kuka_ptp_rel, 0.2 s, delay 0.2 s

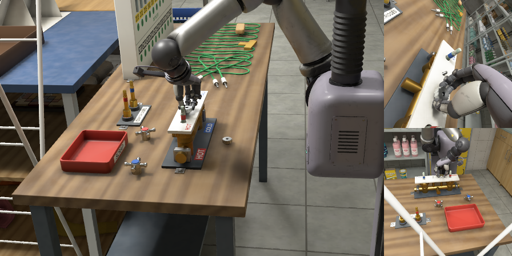R joints 155 3 27 99 -39 -91 146, 424 -123 913, 0 0 -100, -31 -95 0, 19, tips 14 23 104, 20 55 105, 5 54 105, -8 34 51. Torso joints 595. Base. Camera 168 1147 1495, 17 -88 -44, -99 -16 -6

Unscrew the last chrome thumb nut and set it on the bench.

PTP_REL {A1 -0.57, A2 15.28, A3 6.10, A4 9.59, A5 -17.36, A6 3.51, A7 -13.13}
GRIP(3.9)
SET_ring({ring_x 0.0, ring_y 0.0, ring_z -2.2})
